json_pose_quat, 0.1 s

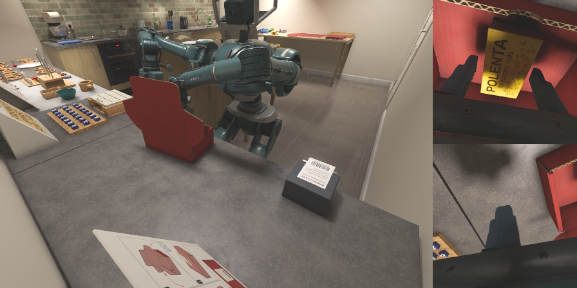R 380 -242 147, 18 0 -98, 1 100 0, 0. L 417 -38 49, 17 3 -99, -16 99 0, 72. Base. Camera 840 512 480, -63 -52 -58, -63 77 -1
{"right": {"position": [0.380, -0.242, 0.147], "rotation": [0.090, 0.004, 0.996, -0.001], "gripper": 0.000}, "left": {"position": [0.417, -0.038, 0.049], "rotation": [0.086, -0.080, 0.993, 0.007], "gripper": 0.072}, "base": [0.000, 0.000, 0.000]}

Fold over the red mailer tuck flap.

{"left": {"position": [0.417, -0.038, 0.066]}}
